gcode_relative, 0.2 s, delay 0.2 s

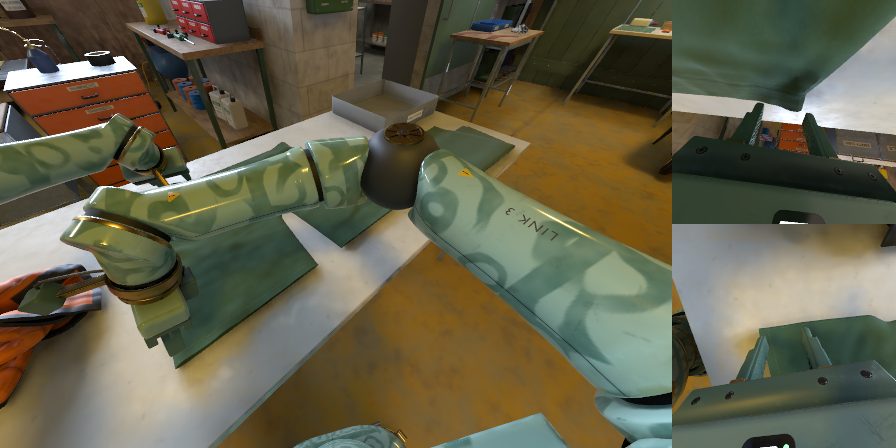R 374 214 44, -14 27 -95, 87 50 1, 46. L 777 303 54, 59 17 -79, -27 96 0, 55. Base. Head -12 48. Camera 214 -16 417, 65 -14 -74, -21 -98 0

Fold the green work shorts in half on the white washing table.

T1 G91 G1 X-3.2 Y2.6 Z-6.4 A-0.5 B0.1 C0.0 S46.2
T2 G91 G1 X4.0 Y0.8 Z-7.3
